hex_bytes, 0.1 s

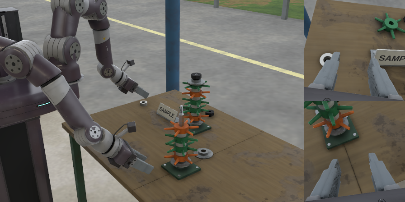R -38 644 965, 69 66 28, 37 0 -93, 50. L -57 638 1545, 68 64 35, 45 0 -89, 50. Base. Camera 731, -1 40 91, 100 2 0

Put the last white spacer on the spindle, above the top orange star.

80080080080080080077C81273289588D81177E780800800800
